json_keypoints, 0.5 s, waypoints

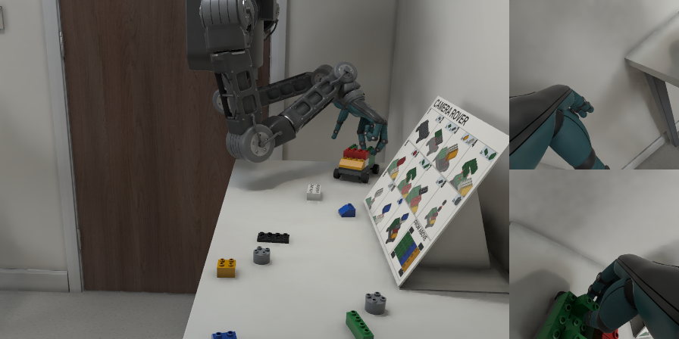R 412 -69 74, -7 -24 -97, 94 -35 2, 10, tips 14 34 124, 24 58 125, 6 60 124, -10 42 57. L 361 232 41, 1 0 -100, -100 0 -1, 96, tips 15 12 123, 21 -106 124, 4 -106 125, -13 -107 122. Base. Camera 359 -1556 449, -17 94 -29, 98 18 1
{"right": {"points": [420.1, -39.3, 190.0, 398.1, -63.3, 73.5, 426.3, -73.8, 74.2], "thumb": [14.3, 33.7, 124.2], "index": [24.0, 58.1, 125.4], "middle": [5.7, 59.5, 124.0], "ring": [-10.0, 42.4, 57.2]}, "left": {"points": [360.6, 231.2, 160.9, 303.4, 231.4, 40.5, 419.4, 231.8, 41.3], "thumb": [15.0, 12.0, 123.1], "index": [21.1, -105.7, 124.2], "middle": [4.0, -106.2, 125.3], "ring": [-12.6, -106.9, 121.5]}, "base": [0.0, 0.0, 0.000]}

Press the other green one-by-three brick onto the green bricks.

{"right": {"points": [421.1, -39.0, 188.3, 402.8, -65.0, 72.2, 421.6, -71.9, 72.5], "thumb": [18.1, 53.0, 117.4], "index": [22.1, 47.8, 121.8], "middle": [5.3, 51.4, 121.0], "ring": [-10.7, 43.0, 56.5]}, "left": {"points": [359.7, 231.3, 160.9, 302.5, 231.5, 40.6, 418.5, 231.9, 41.3]}, "base": [0.1, 0.0, 0.000]}
